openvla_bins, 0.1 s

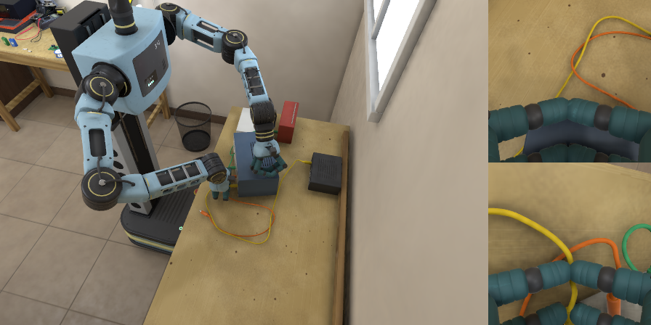R -73 88 1135, 9 33 94, 9 -94 33, 0, tips 19 -6 109, 19 7 109, -19 8 109, -19 -10 109. L 86 51 1055, 13 94 31, -97 19 -15, 0, tips 19 4 109, 19 -6 110, -19 -6 105, -19 4 105. Base. Camera 946, 2 -64 -77

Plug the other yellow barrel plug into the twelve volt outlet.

128 128 128 128 128 128 0 128 126 128 128 128 128 128 129 128 128 127 129 128 128 128 128 128 128 0 128 126 126 128 132 124 128 132 125 128 125 125 128 128 128
